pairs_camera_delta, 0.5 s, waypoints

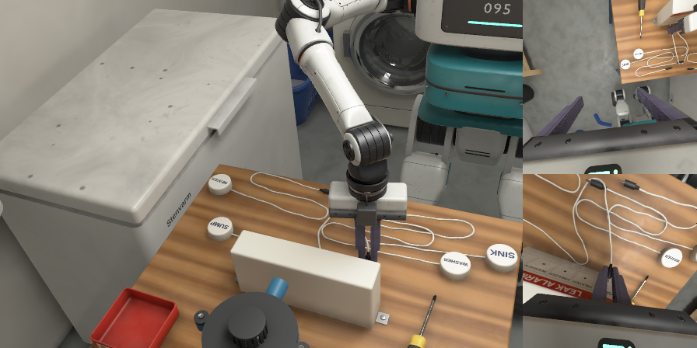R 200 157 1028, 12 79 60, 97 2 -22, 10. L 530 -110 832, 14 74 66, -90 -18 39, 128. Base. Camera 894, -14 -74 -66

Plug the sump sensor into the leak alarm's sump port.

R: position x=+0 y=+7 z=-1 rotation rx=+1.3 ry=+10.0 rz=+9.1 grip=-10 | L: position x=+0 y=+0 z=+0
